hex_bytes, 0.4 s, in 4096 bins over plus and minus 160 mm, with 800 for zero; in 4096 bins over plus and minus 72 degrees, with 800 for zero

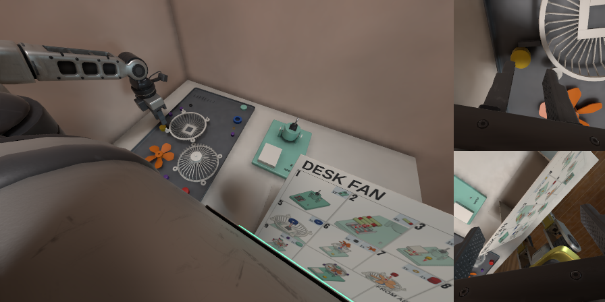R 380 55 28, 0 100 0, 38 0 -92, 110. L -266 440 437, 1 100 1, 73 0 -69, 33. Base. Head 32 57. Camera 511, 0 84 54, 100 0 0

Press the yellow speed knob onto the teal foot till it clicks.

8008008008008008000007D07918AE7FF7F97DDB2B800800800800800
